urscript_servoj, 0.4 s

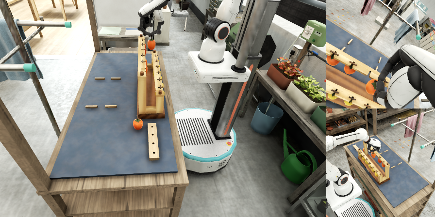R joints -15 -25 132 -28 49 17, 460 93 1119, -6 3 -100, 99 -10 -7, 0, tips 25 55 154, 26 75 157, 9 64 89, -14 61 79, -31 59 72. Torso joints 541. Base. Camera 564 1107 1484, -15 -75 -64, -99 14 6
servoj([-0.2633, -0.4305, 2.2951, -0.4904, 0.8606, 0.2994])
rq_move(255)
set_thumb([0.025, 0.055, 0.154])
set_index([0.026, 0.075, 0.157])
set_middle([0.009, 0.064, 0.089])
set_ring([-0.014, 0.061, 0.079])
set_little([-0.031, 0.059, 0.072])
set_torso([0.541])
set_base([0.000, 0.000, 0.0000])

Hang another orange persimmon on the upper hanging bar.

servoj([-0.3411, -0.3988, 2.4256, -0.6251, 0.6609, 0.6937])
set_thumb([0.026, 0.060, 0.152])
set_index([0.027, 0.070, 0.154])
set_middle([0.009, 0.065, 0.089])
set_little([-0.031, 0.059, 0.073])
set_base([0.000, 0.000, 0.0001])
